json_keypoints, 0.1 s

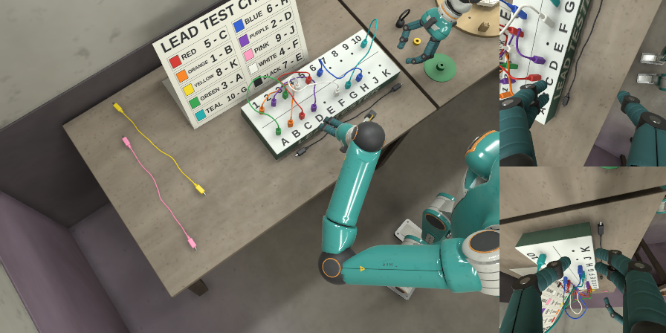R 468 -227 118, 20 47 -86, -92 39 0, 35, tips 0 -27 145, 12 26 147, -12 25 146. L 455 111 117, 28 -22 -93, -96 -4 -28, 105, tips 0 62 146, 12 -60 147, -12 -60 147. Base. Camera 327 643 1351, 21 -24 -95, -77 -64 0
{"right": {"points": [443.6, -284.1, 220.5, 493.4, -238.1, 117.7, 442.6, -216.4, 117.6], "thumb": [0.0, -26.8, 145.4], "index": [11.5, 25.6, 146.7], "middle": [-11.5, 25.5, 146.3]}, "left": {"points": [421.0, 137.5, 228.7, 395.0, 108.9, 99.1, 514.6, 113.6, 134.1], "thumb": [0.0, 61.9, 146.0], "index": [11.5, -60.1, 147.1], "middle": [-11.5, -59.7, 147.1]}, "base": [0.0, 0.0, 0.000]}

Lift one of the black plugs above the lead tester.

{"right": {"points": [443.5, -284.4, 220.4, 493.5, -238.5, 117.6, 442.3, -216.6, 117.6], "middle": [-11.5, 25.6, 146.2]}, "left": {"points": [435.7, 151.0, 228.7, 388.5, 140.5, 96.8, 530.9, 129.7, 127.6], "thumb": [0.0, 75.9, 145.0], "index": [11.5, -69.3, 147.9], "middle": [-11.5, -69.2, 147.8]}}
